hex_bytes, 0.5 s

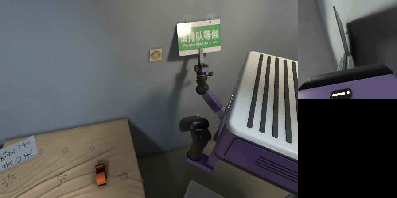R 348 506 1033, -15 -87 47, -16 49 86, 2. Camera 1143, 2 68 74, 100 -2 0

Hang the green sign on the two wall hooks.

8468058048157FC7FCFFF
